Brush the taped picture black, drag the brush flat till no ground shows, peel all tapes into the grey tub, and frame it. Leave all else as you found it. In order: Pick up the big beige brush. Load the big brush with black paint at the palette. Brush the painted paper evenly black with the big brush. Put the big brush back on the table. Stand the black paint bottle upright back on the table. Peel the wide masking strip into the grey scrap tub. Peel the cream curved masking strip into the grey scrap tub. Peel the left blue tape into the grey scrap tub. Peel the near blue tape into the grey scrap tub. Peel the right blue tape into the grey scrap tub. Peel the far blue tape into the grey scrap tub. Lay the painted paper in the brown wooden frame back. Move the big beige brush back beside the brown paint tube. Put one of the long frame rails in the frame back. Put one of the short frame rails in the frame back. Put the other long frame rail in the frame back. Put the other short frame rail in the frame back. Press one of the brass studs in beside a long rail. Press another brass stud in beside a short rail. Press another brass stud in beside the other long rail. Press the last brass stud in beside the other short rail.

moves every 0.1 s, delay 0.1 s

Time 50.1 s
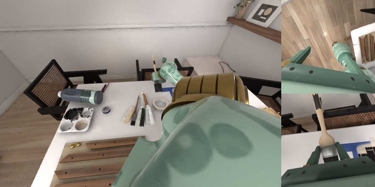C546 R525619408488575565598498521050e571593314 L379542176500600501548499588110e438479134 E438545

R452495479502496501500
R451495479502496501500
R451496479503497501500
R451496479503497502500
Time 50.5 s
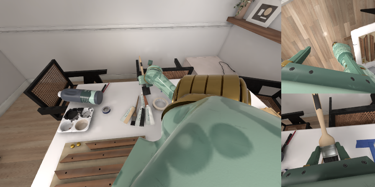C546 R503617399483573566596498526050e562599315 L379542176500600501548499588110e438479134 E438545

R451496480503496502500
R452496480503496501500
R451496480503496501500
R450497481503496502500
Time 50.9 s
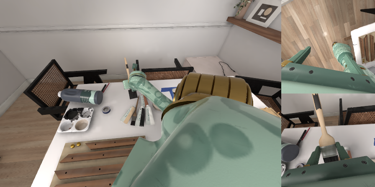C546 R481615390478569569595499531050e549604315 L379542176500600501548499588110e438479134 E438545

R450498481503496502500
R451498481503497502500
R451497482503497502500
R450497483504496502500e468500501
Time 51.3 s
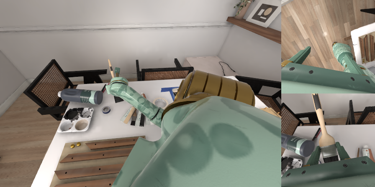C546 R459614381473565571593499536050e533607313 L379542176500600501548499588110e438479134 E438545

R449498483504496502500e469498501
R450499484504496502500e468496499
R450500484504497502500e467495499
R450500485504497502500
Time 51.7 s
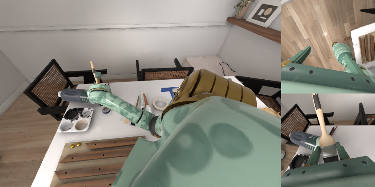C546 R436614374468560573591499541050e518607313 L379542176500600501548499588110e438479134 E438545

R449501486504496502500
R449501487504496503500
R449502488504497503500
R449502489504497502500
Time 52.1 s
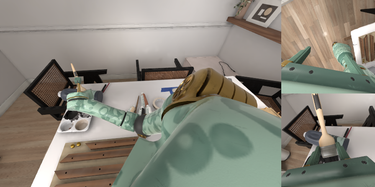C546 R413614368463554576589499545050e502603312 L379542176500600501548499588110e438479134 E438545

R448503490504496502500e463479501
R452505491504496503500e466477501
R472511495e479485499
R492517498e494496499
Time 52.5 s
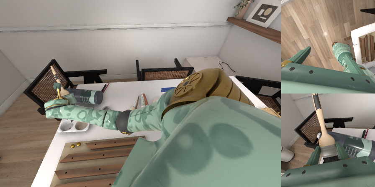C546 R390615364458547577587498549050e485594312 L379542176500600501548499588110e438479134 E438545

R501520500
R502519500
R501518500
R501516500
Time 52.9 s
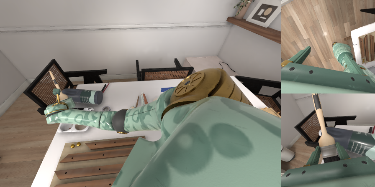C546 R388623363457547577587499550050e483593311 L379542176500600501548499588110e438479134 E438545

R501509500
hold
hold
hold
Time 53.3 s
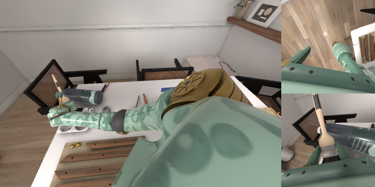C546 R388628363457547577587499550050e483593311 L379542176500600501548499588110e438479134 E438545

R501500500
hold
hold
R501499500
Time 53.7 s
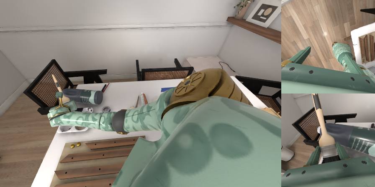C545 R388628363457547577587499550050e483593311 L379542176500600501548499588110e438479134 E438545

hold
hold
hold
hold
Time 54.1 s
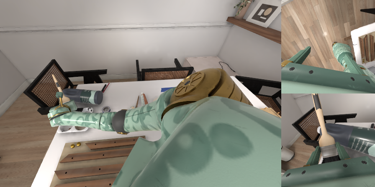C545 R388628363457547577587499550050e483593311 L379542176500600501548499588110e438479134 E438545

hold
hold
R501487500
R501475500
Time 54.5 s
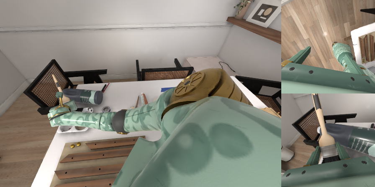C545 R388628363457547577587499550050e483593311 L379542176500600501548499588110e438479134 E438545

R500472500
R503474501
R522479506499500500500e519511507
R542486511497501501500e537520510
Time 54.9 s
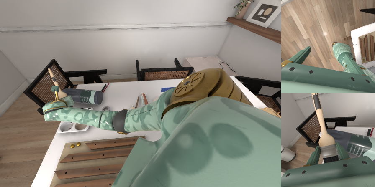C545 R390615364457547577587499550050e488595312 L379542176500600501548499588110e438479134 E438545

R551490514497501502500e543520509
R552491514497501501500e543517508
R552491514497501500500e542513507
R552491514497502500500e541511505
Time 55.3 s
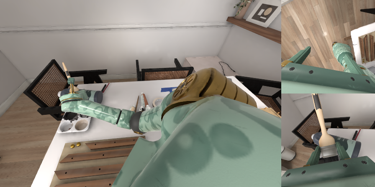C546 R409611369456550574587503549050e502602315 L379542176500600501548499588110e438479134 E438545

R553491514497502500500e540508504
R553492513497502500500e540506504
R553492512497502500500e540503504
R553493512497502499500
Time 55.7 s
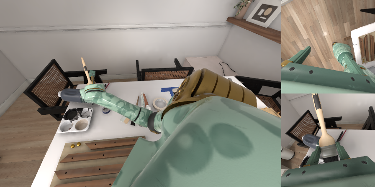C546 R435607375458554572588506547050e524606317 L379542176500600501548499588110e438479134 E438545

R554493512497502499500
R554494511496502499500
R554495510496503499500e540494499
R554495509497503499500e542492498
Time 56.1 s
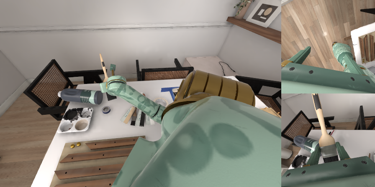C546 R456604379460558570589507545050e538605317 L379542176500600501548499588110e438479134 E438545

R555496507497503498500e541491495
R555496506496503498500
R555497505496503498500
R555499504497504498500
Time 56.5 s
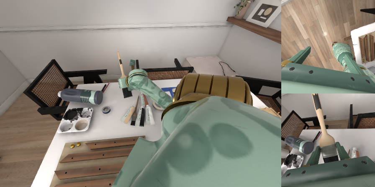C546 R479602382463563569591508541050e557601315 L379542176500600501548499588110e438479134 E438545

R556500502497504498500
R556500500497504498500
R556502499497504498500
R556503497497505498500
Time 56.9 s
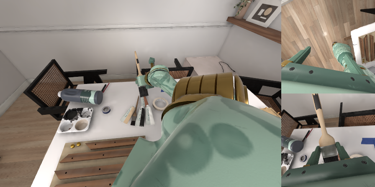C546 R503602382468567567593507537050e573596306 L379542176500600501548499588110e438479134 E438545

R555504495497505498500
R555505493497504498500
R555506491497504497500
R554507489497505497500
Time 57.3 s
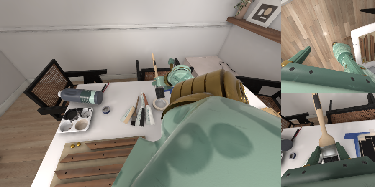C545 R528604380474571565595506531050e585589291 L379542176500600501548499588110e438479134 E438545

R553509488498505498500
R552510486498505498500
R551510484498505498500
R551511482498505498500e501487466
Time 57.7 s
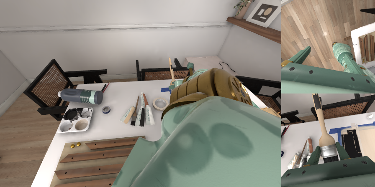C545 R551607375481575564597504524050e591581275 L379542176500600501548499588110e438479134 E438545

R551513481497505497500e493497468
R549514479497505497500e488503471
R547514478498506498500e490499472
R547515477498506498500e493494475
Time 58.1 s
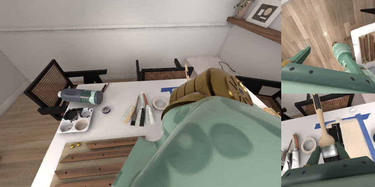C545 R574613366488578562599501517050e589578260 L379542176500600501548499588110e438479134 E438545

R547516475498505498500e494492477
R542518476498505498500e493496482
R526528487
R508539499498501499500
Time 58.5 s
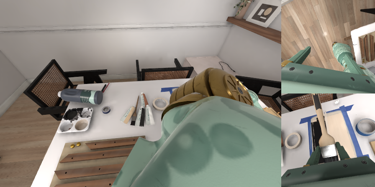C545 R594620355495580560600499509050e586576251 L379542176500600501548499588110e438479134 E438545

R500541506497500499500
R498535508497500499500
R498520509
R498506511499500500500
